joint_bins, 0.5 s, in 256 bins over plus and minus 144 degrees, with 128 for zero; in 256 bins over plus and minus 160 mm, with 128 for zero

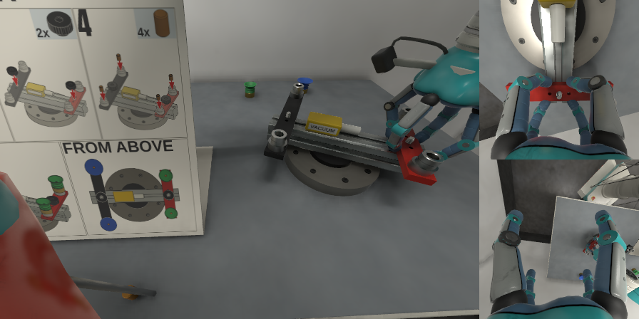R joints 95 66 -67 85 -75 105 132, 491 -309 360, 0 0 -100, 0 100 0, 126, tips 0 -73 123, 72 0 123, 0 72 123, -72 0 123. L joints 93 7 -95 60 -79 70 125, 467 -55 81, 0 0 -100, 57 82 0, 40, tips 0 24 121, 24 0 121, 0 -30 122, -28 0 122. Torso joints 512. Base. Head 34 46. Camera 143 45 258, 58 39 -72, 56 -83 0

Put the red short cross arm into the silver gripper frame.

128 128 128 128 128 128 128 255 128 128 128 128 128 128 128 128 128 128 128 128 128 128 128 128 128 128 128 115 129 150 135 152 126 135 132 105 134 104 126 135 128 128 128 128 128 128
